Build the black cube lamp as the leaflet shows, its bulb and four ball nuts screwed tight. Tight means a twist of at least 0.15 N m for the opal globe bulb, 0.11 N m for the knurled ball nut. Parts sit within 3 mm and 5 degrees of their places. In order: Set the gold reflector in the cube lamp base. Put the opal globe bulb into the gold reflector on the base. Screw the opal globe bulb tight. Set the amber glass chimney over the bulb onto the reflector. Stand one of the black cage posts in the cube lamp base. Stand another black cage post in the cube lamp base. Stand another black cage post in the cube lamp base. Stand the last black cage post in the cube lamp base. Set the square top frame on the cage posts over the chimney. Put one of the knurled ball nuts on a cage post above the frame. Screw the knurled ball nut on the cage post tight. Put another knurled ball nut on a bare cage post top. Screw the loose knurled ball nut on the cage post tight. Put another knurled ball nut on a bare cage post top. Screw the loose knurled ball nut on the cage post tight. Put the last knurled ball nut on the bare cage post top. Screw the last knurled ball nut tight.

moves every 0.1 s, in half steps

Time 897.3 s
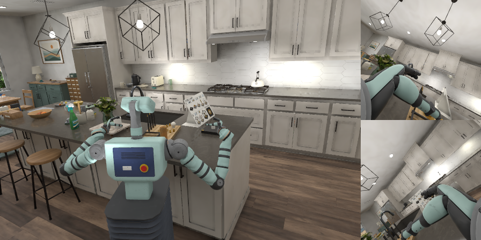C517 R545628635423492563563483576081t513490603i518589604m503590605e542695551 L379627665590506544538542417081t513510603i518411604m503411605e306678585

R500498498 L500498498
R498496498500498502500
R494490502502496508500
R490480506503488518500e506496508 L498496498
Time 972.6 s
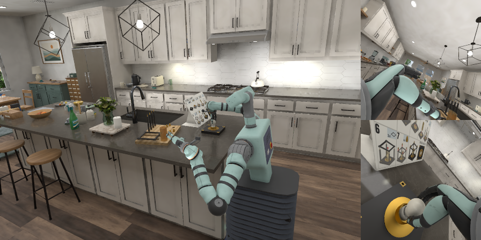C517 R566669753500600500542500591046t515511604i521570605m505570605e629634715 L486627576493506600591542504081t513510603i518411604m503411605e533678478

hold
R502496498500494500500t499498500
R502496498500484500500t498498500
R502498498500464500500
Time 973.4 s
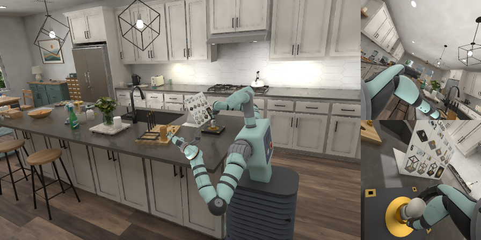C517 R566669752501600500483500599050t513508604i521571605m505571605e643631712 L486627576493506600591542504081t513510603i518411604m503411605e533678478

R502496498500412502500
R500496500500414502500t499505500i499495500m500495500
R500494500500414502500t500505500
R502494500500430502500t500505500i500495500m500495500
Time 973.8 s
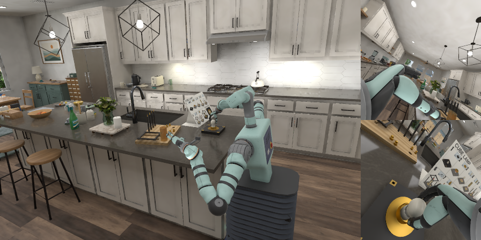C517 R566669752501600500426501568045t513511604i520568605m505568605e651626708 L486627576493506600591542504081t513510603i518411604m503411605e533678478

R502496500500458504500t500504500i500501500m500501500
R502496498500482502500t500504500
R504498496500494500500t500503500i500498500m500498500
R502496496500508500500t500508499i500494500m500494499
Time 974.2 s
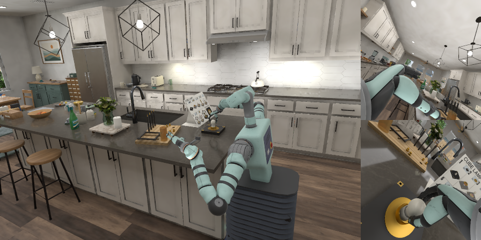C517 R566669753500600500414500552042t513514605i520569605m505568605e652628708 L486627576493506600591542504081t513510603i518411604m503411605e533678478

R500496498500526500500t501513497i499491499m500491498
R502498498500536500500t501514497
R504498496500538500500t502516497i499492499m500492498
R502496498500538500500
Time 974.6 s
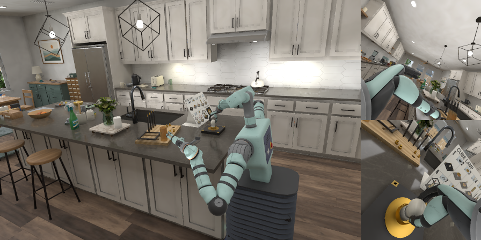C517 R566669753500600500429500570039t512515604i520566605m505566605e651624708 L486627576493506600591542504081t513510603i518411604m503411605e533678478

R502498498500538500500
R502498498500540500500
R502498498500540500500
R502498498500538500500
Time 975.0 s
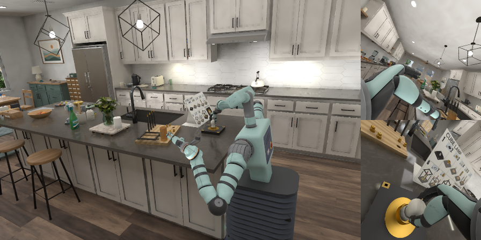C517 R566669753500600500452500588038t512515604i520566605m505566605e648627709 L486627576493506600591542504081t513510603i518411604m503411605e533678478

R502498498500538500500
R502498498500540500500
R502498498500540500500
R502498498500538500500
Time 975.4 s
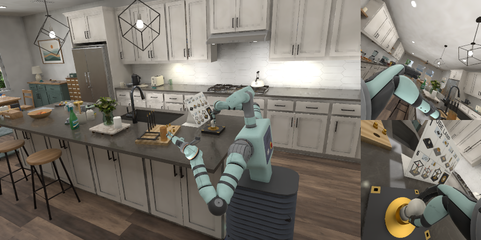C517 R565669753500600500480500598038t513515604i520566605m505566605e643631712 L486627576493506600591542504081t513510603i518411604m503411605e533678478

R502498498500538500500
R502498498500538500500
R502498498500538500500
R502498498500540500500
